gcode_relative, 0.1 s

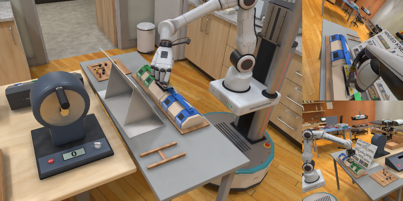R 553 0 93, 0 3 -100, 57 82 3, 12, tips 24 42 154, 25 88 156, 9 62 100, -14 58 89, -31 57 79. Base. Camera 1107 1013 825, -34 -73 -59, -91 41 2

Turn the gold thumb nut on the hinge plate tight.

G91 G1 X0.0 Y0.0 Z0.0 A0.0 B0.0 C0.0 S16.0
M100 (thumb) -4.6 0.5 0.0
M100 (index) 3.9 -0.9 0.0
